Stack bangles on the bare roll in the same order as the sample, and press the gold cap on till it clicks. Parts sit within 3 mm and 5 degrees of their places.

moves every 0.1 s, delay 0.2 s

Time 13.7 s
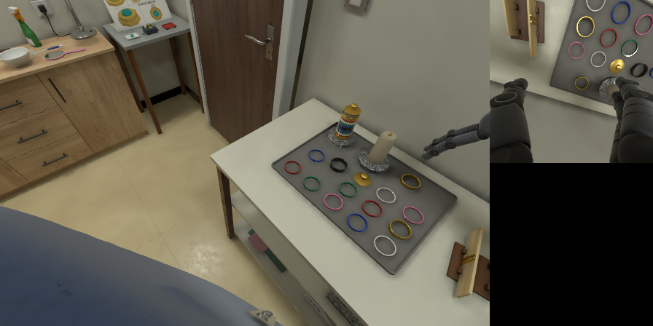C550 R642620350500600503417499556152t500408677i515590678m485590678e669501245

R438483517500494500500e475481531
R439483514500494500500e474481529
R441486510499494501500e474483527
R445488507499495501500e475485524
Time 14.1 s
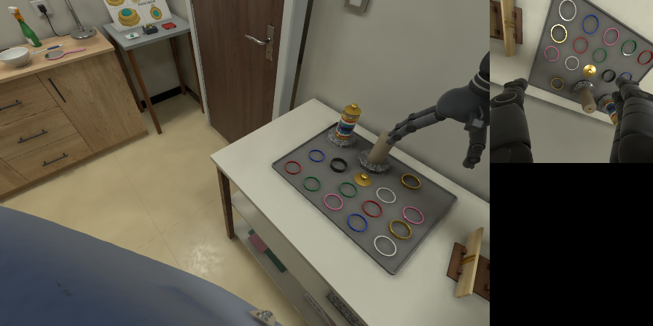C550 R617613358500600503413498548152t500408677i515590678m485590678e658491258

R449490504499496500500e476486522
R455493502499496500500e479488519
R462494500499496500500e482490516
R469495499499497500500e485493512
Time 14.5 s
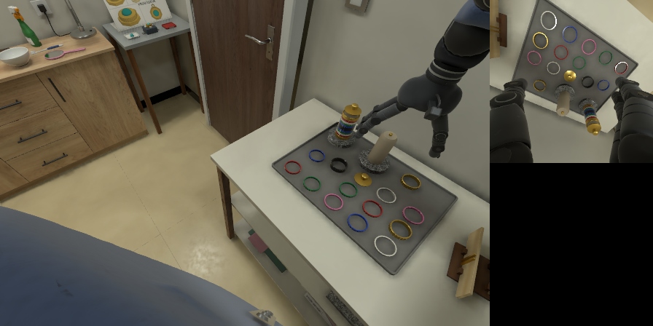C550 R596608361500600502409499542152t500408677i515590678m485590678e647483269

R476497499499498500500e489496509
R485498499e494499506
R492498499e498500503
hold
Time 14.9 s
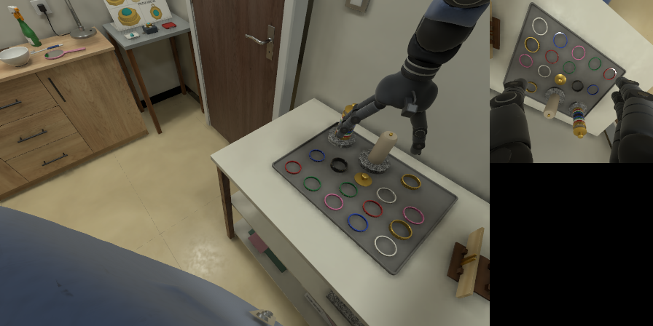C550 R585607360500600500408500539152t500408677i515590678m485590678e640479274

hold
hold
hold
hold
R497498500
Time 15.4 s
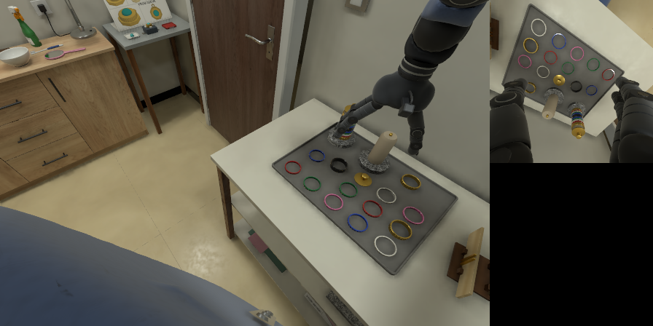C550 R584607360500600500408500539152t500408677i515590678m485590678e639478275

hold
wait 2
R501502498500499500500t500508500i500492500m500492500
R503506495t500512500i500488500m500488500
R506510493t500511500i500489500m500489500
